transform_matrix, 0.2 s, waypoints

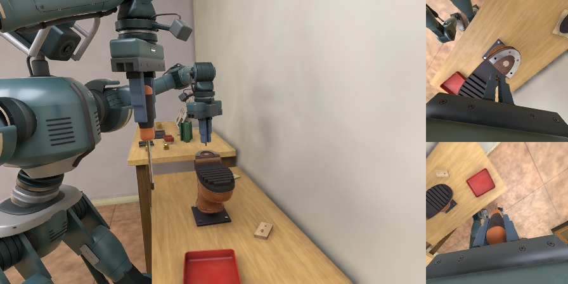R 421 -151 408, 0 0 -100, 10 -99 0, 27. L 394 245 273, 0 0 -100, 50 87 0, 8. Base. Camera 686 -585 469, -30 93 -23, 95 30 -3
right matrix: 0.995 0.104 -0.001 0.421 0.104 -0.995 0.005 -0.151 -0.001 -0.005 -1.000 0.408; gripper: 0.027
left matrix: -0.866 0.501 -0.004 0.394 0.501 0.866 0.005 0.245 0.006 0.002 -1.000 0.273; gripper: 0.008
base: 0.000 0.000 0.000

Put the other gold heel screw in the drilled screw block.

right matrix: 0.995 0.104 -0.002 0.421 0.104 -0.995 0.005 -0.152 -0.002 -0.006 -1.000 0.408; gripper: 0.000
left matrix: -0.865 0.501 -0.003 0.447 0.501 0.865 0.005 0.233 0.005 0.003 -1.000 0.263; gripper: 0.007
